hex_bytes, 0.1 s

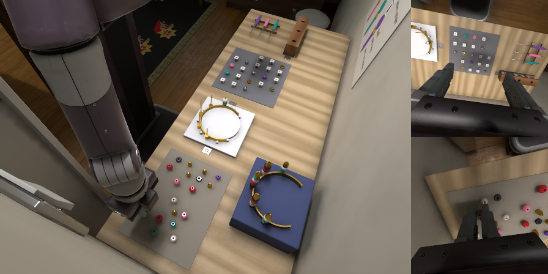R -128 565 171, 0 100 0, 44 1 90, 14. L 157 337 705, 0 100 0, 45 0 90, 94. Base. Camera 1398, 2 84 54, 100 -3 0

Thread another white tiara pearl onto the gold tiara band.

7FD9187AC800800800EAF7FF804801800800800000800800800
